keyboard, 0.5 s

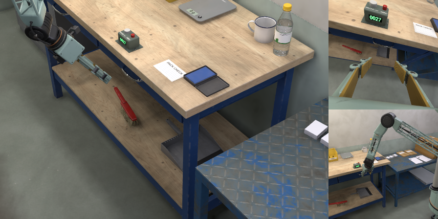R -273 1279 1740, 53 81 25, 57 -12 -81, 90. Camera 1399, -1 65 76, 100 1 0

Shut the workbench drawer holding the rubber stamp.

esc
